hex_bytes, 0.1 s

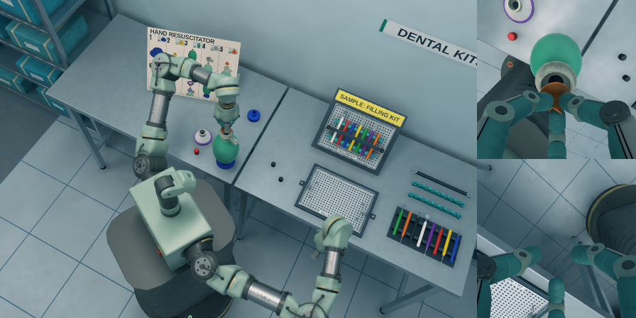R 356 1503 424, 0 100 0, -96 0 29, 35, tips 0 -26 146, 22 13 146, -22 13 147. L 4 1374 862, 0 100 0, 85 0 52, 7, tips 0 12 146, 10 -6 146, -10 -5 146. Base. Camera 1673, 3 89 46, 100 -4 0

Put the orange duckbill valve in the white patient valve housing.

800800800800800800BFA800800800800800800800800800810807840800800800FFF800800800800800800800800800800800800
